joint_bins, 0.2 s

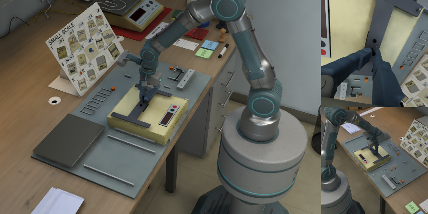R joints -9 20 118 -2 32 99, 525 72 110, 16 1 -99, 99 2 16, 9. Torso joints 69. Base. Camera -149 1273 1259, 33 -67 -66, -89 -45 1

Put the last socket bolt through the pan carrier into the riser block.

128 131 129 128 124 128 17 128 128 128 128
